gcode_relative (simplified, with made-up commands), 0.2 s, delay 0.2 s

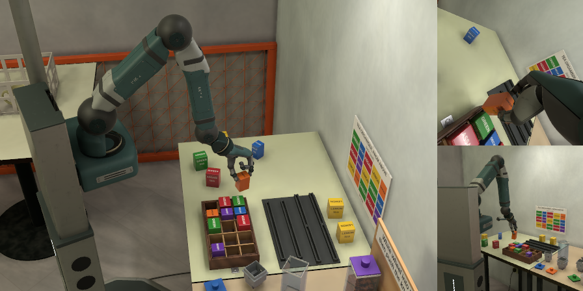R 488 -117 156, 2 -21 -98, 100 -1 2, 21, tips 15 22 124, 15 73 125, 6 43 67. Base. Camera -216 -1348 1356, 36 71 -60, 89 -46 -2

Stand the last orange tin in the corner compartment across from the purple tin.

G91 G1 X-24.1 Y-49.3 Z0.1 A-1.8 B0.6 C-4.8 S6.1
